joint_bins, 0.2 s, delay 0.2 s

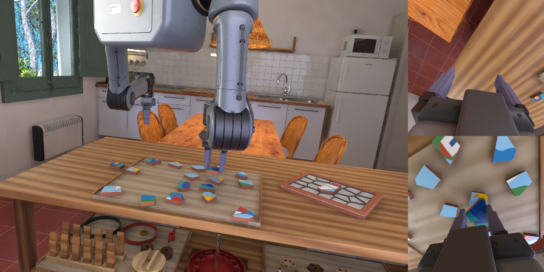R joints -17 16 -42 116 19 -93 10, 239 -88 73, -1 1 -100, 28 -96 -1, 47. L joints 5 4 35 97 3 -104 -72, 389 495 133, 0 0 -100, -57 -82 0, 94. Torso joints 595. Base. Camera -558 -682 423, 75 62 -23, 65 -76 7

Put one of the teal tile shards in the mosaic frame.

132 119 144 122 136 125 133 116 128 128 128 128 128 128 128 255 128 128 128 128
